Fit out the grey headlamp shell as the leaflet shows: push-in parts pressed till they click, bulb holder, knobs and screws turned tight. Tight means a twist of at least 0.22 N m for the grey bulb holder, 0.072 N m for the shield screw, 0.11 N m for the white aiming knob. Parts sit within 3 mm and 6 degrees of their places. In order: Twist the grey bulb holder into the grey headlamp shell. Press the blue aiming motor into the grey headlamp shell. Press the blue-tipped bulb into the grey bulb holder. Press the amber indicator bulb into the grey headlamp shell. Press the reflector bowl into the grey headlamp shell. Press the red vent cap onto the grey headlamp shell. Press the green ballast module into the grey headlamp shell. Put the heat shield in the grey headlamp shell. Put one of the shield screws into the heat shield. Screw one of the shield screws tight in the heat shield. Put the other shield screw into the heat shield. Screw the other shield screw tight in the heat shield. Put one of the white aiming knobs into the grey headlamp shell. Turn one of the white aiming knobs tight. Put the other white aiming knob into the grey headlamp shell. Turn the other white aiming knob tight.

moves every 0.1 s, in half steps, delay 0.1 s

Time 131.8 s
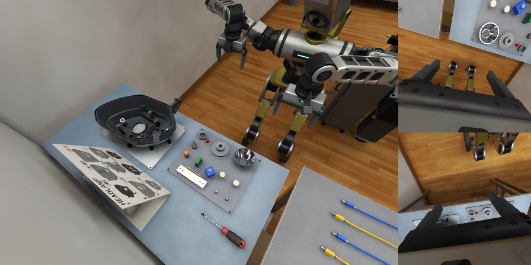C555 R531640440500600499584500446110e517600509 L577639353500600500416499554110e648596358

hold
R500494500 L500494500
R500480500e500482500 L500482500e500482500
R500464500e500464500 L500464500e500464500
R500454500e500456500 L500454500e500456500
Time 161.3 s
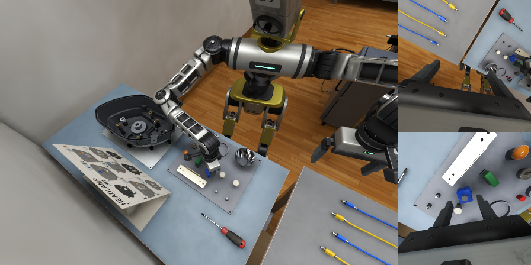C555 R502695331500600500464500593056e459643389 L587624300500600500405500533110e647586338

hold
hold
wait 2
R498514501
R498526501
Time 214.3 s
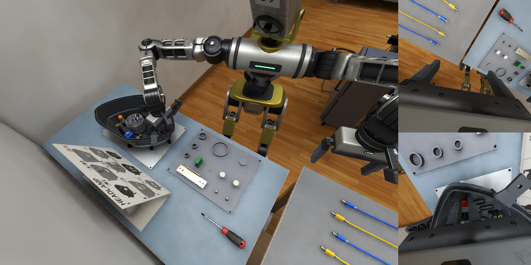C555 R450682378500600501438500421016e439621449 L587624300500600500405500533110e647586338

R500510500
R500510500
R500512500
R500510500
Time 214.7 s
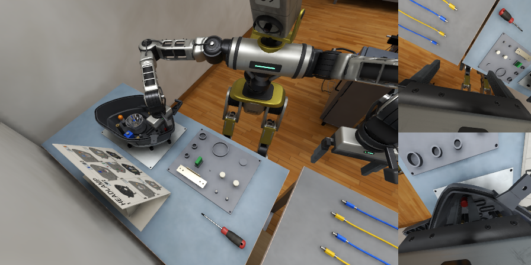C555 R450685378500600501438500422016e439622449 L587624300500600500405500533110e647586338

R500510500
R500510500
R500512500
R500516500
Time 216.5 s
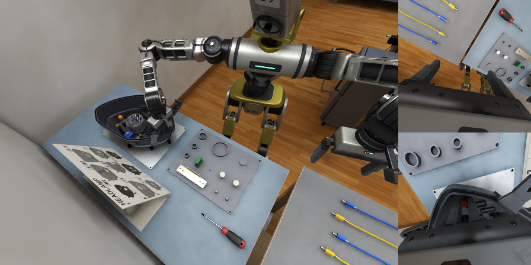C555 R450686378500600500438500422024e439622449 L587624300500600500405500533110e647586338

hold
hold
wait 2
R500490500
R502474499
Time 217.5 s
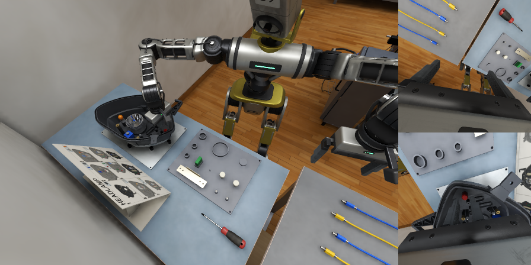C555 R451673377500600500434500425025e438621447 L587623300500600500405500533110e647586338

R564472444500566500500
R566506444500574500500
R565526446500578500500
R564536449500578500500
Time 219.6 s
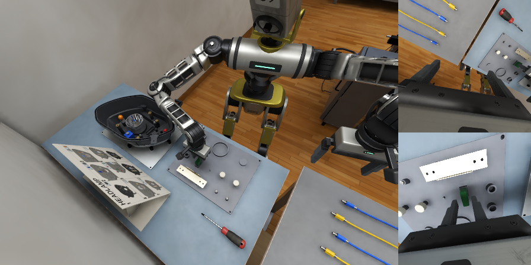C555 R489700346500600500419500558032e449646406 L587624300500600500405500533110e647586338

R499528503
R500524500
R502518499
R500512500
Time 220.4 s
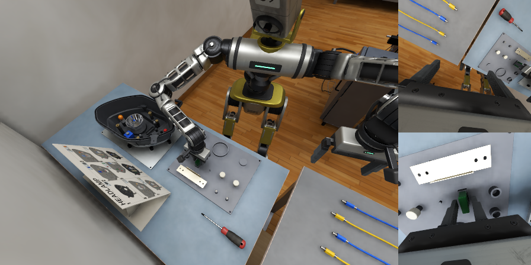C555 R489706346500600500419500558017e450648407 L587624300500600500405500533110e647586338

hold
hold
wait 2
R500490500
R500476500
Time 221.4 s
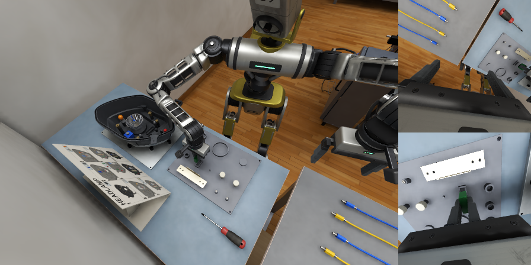C555 R487692347500600499419500558015e447642408 L587624300500600500405500533110e647586338

R438406538502502499500
R428414542
R421420545500502500500
R418426548500502500500
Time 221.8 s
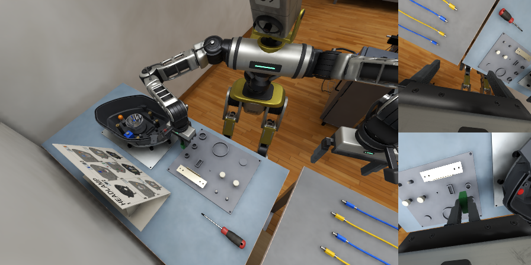C555 R471672356500600499419500559015e440632420 L587624300500600500405499533110e647586338

R413438552
R407450554502504499500
R403470558
R403496558
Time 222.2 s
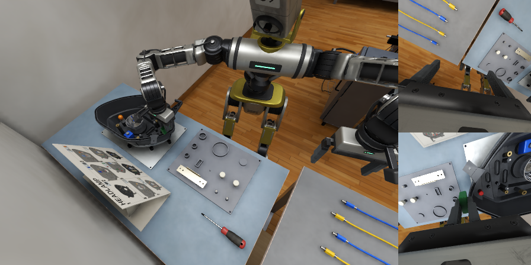C555 R451661368501600500421501561015e438624437 L587624300499600500405499533110e647586338

R416540549500502500500
R437576536
R461586522
R483578511
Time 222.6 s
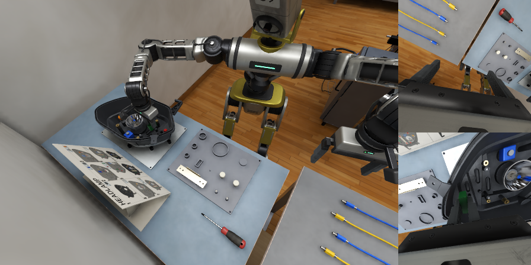C555 R437674377501600500421501561015e439621449 L587624300500600500405500533110e647586338

R495558504
R498538501
R500522500
R502512499
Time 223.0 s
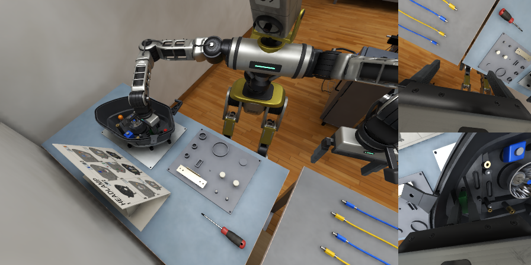C555 R436684377501600500421501561015e439622449 L587624300500600500405500533110e647586338

hold
R500502500
R500500500
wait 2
R500502500
R500506500
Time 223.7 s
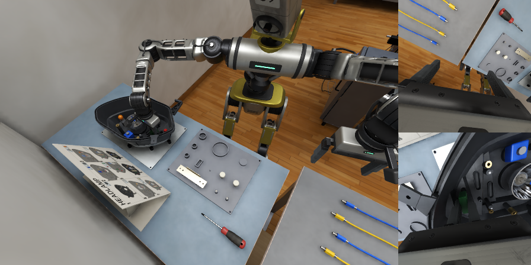C555 R436685377500600500421501561015e439622449 L587624300500600500405500533110e647586338

R500510500
R500512500500502500500
R500512500
R500510500
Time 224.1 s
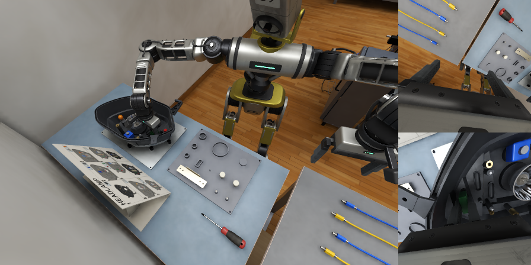C555 R436687377500600500422501562015e439623449 L587624300500600500405500533110e647586338

R500510500
R500510500
R500512500
R500516500
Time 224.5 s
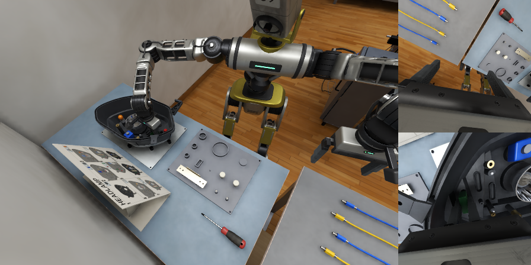C555 R436688377500600500422501562015e439623449 L588623300499600500405499533110e647586338

R500520500
R500524500
R500524500
R500522500
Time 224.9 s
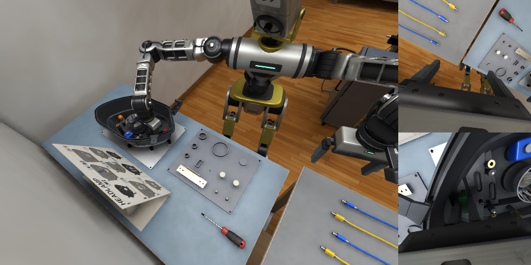C555 R436690377500600500422500562015e439623449 L588624301499600500405499533110e647586338

R499526498
R497502499
hold
R499502498500500500500
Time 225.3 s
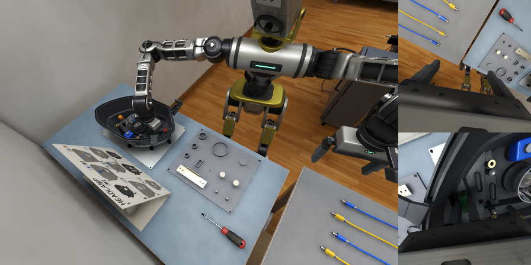C555 R436690377500600500422501562015e439623449 L587624300500600500405500533110e647587338

hold
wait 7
R500500500
hold
hold
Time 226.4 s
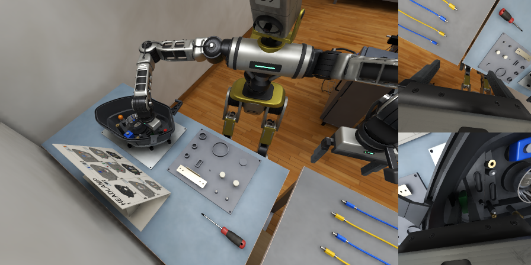C555 R436690377500600499422500562015e439623449 L587624300500600500405500533110e647586338

hold
R500500500500500500510
R500500500500500500509
hold
hold
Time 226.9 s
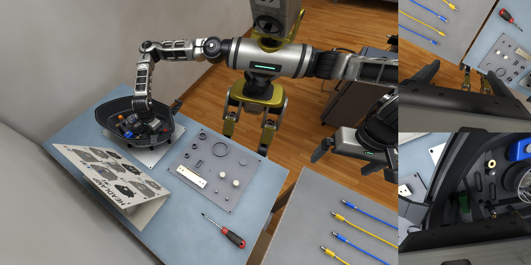C555 R436690377500600499422500562024e439623449 L587624300500600500405500533110e647586338

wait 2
R500490500
R500476500
R499454498
R504434494502494499500
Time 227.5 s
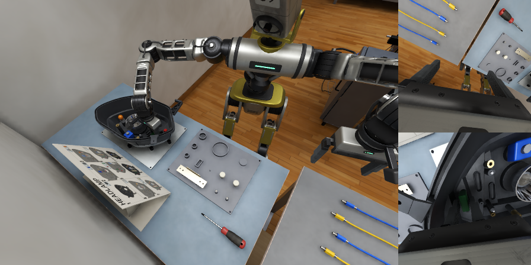C555 R436686377500600499422500562024e439622449 L587624300500600500405500533110e647586338

R523416478502478499500
R544414459500460500500
R558442445500442500500
R567476435500430500494
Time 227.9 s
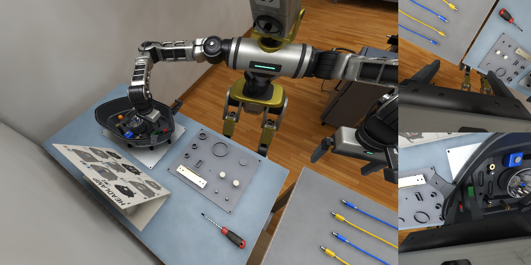C555 R443669371500600499410500544024e438625440 L587624300500600500405500533110e647586338

R569502431502426499500
R570518433502426499500
R567530437500426500500
R564536438498426501500
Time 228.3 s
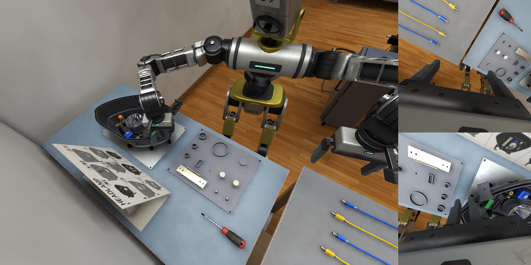C555 R458670356500600501401500489018e440632422 L587624300500600500405500533110e647586338

R562542439499426498500
R562548439499428498500e525520434
R564560438500432500500
R562568441498438501500
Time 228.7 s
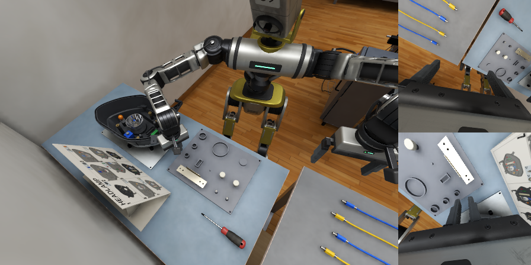C555 R472680343500600500422500438018e446637406 L587623300500600500405500533110e647586338

R552572451497458499500
R538570465499480498500
R520556481500494500500
R506538493
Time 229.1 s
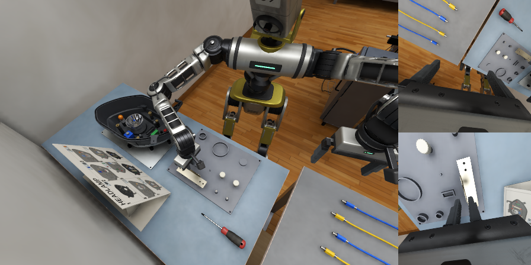C555 R482695333500600501441500419018e452643398 L587624300500600500405500533110e647586338

R500524500
R500514500
hold
hold
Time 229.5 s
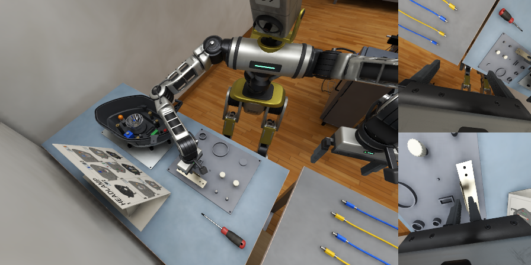C555 R483700332500600500441500419018e453645398 L587624300500600500405500533110e647586338

hold
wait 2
R501514502
R501528502
R500530500500498500500
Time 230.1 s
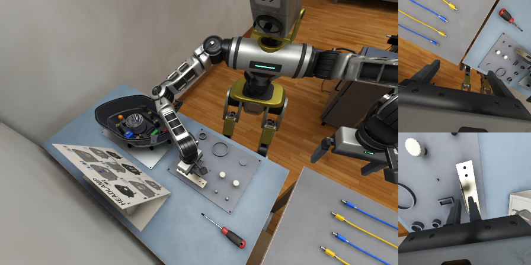C555 R483703333500600500441500419018e453646399 L587624300500600500405500533110e647586338

R500524500
R501518502
R500514500
hold
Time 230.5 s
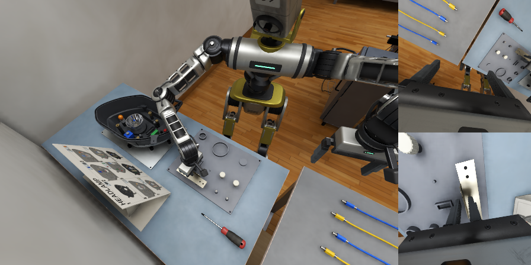C555 R483707333500600500442500419018e454648399 L587624300500600500405500533110e647586338

hold
R500498500500500500482
hold
R500500500
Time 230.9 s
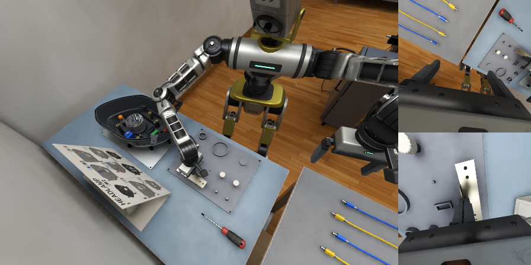C555 R483707333500600500442500419001e454648399 L587624300500600500405500533110e647586338

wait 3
R500490500
R500476500
R498452501
R495432504500496500500
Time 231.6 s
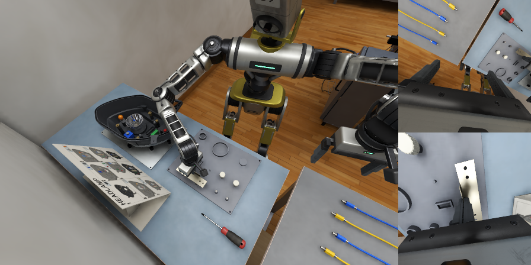C555 R483703333500600500442500419000e453645399 L587624300500600500405500533110e647586338

R487408512500486500500
R478392520500476500500
R467388530500464500500
R457392539502454499500
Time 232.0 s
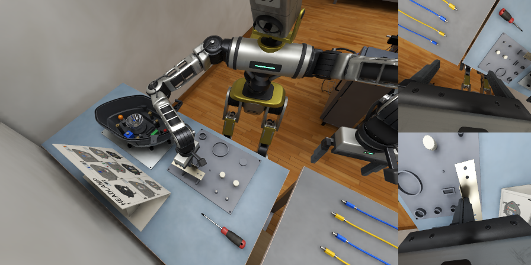C555 R479682336499600499453499412000e447636402 L587624300500600500405500533110e647586338

R446402549502446499500e467442546
R438414559502442499500e465444563
R428430568502442499500e470456575
R421446572502442499500
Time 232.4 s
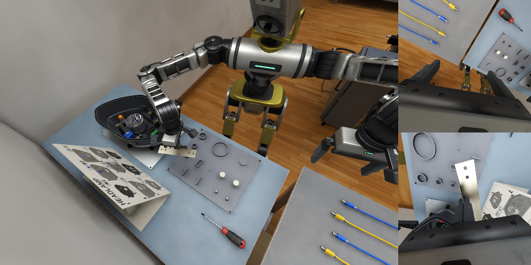C555 R467662348500600500493500400000e440625415 L587623300499600500405499533110e647586338

R415468579500440500500
R412488582500440500500
R412506582502442499500
R412518582502442499500
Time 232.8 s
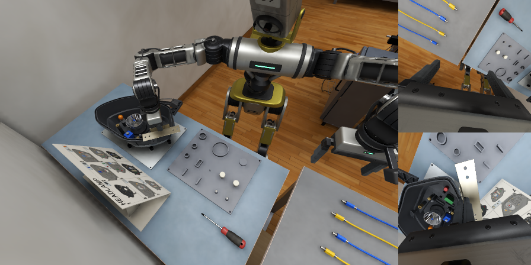C555 R448656365500600499537499407000e437621437 L587624300500600500405499533110e647586338

R413532580500444500500
R419544578500448500500
R425562571500458500500
R434576561500468500500
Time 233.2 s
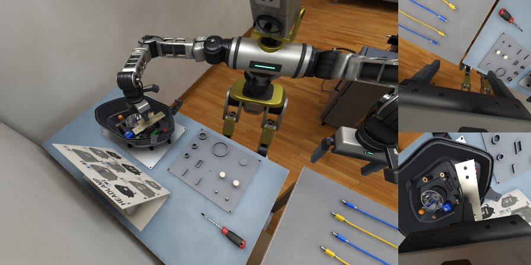C555 R429664383500600499570499429000e440616456 L587624300499600500405499533110e647586338

R453580545500480500500
R472574526501492502500
R487558512501498502500
R497538503
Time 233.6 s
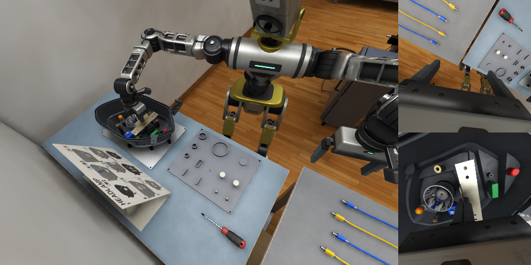C555 R420681391500600500578500438000e441615459 L587624300500600500405500533110e647586338

R501522502
R500512500
R500506500
hold
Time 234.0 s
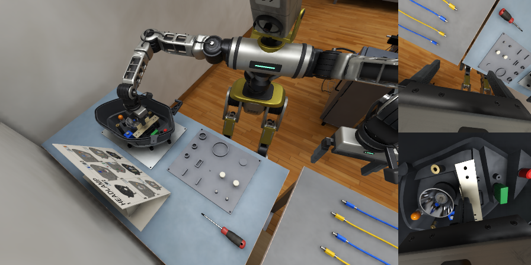C555 R420686391500600500578500438000e441616459 L587624300500600500405500533110e647586338

hold
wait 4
R500502500
R501506497
R502508499
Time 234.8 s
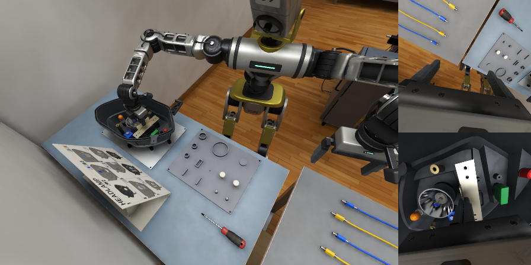C555 R420687391500600500578500438000e441616459 L587624300500600500405500533110e647586338

R500508500
R500510500
R500510500
R500508500
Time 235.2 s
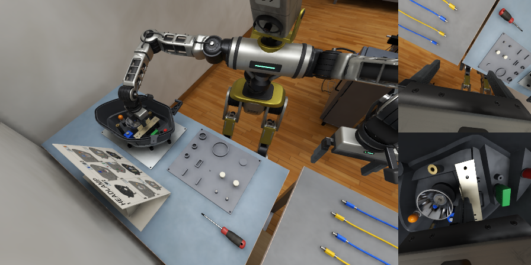C555 R420689391500600500578500438000e441616458 L587624300500600500405500533110e647586338

R500508500
R500510500
R500510500
R500506500
